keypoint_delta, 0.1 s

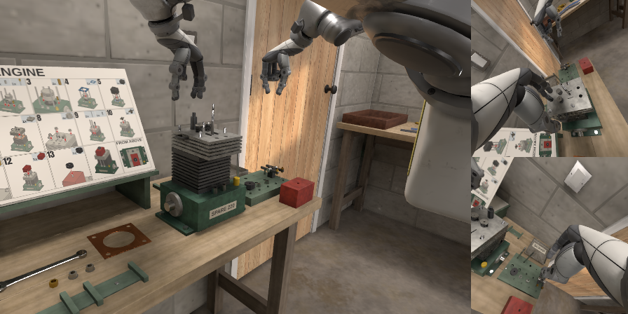R 116 70 929, 0 100 0, -73 0 69, 11, tips 15 31 134, 17 70 135, 7 47 80, -11 44 71. L -110 77 747, 0 100 0, -43 0 -90, 66, tips 12 -10 134, 26 -91 135, 7 -92 135, -11 -43 72. Base. Camera 422, 2 29 96, 100 -6 0

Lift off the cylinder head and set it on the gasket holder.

R500500501497500502504500496t500500500i500500500m500500500r500500500 L520508539488501504516499498t500500500i500500500m500500500r500500500 B500500500
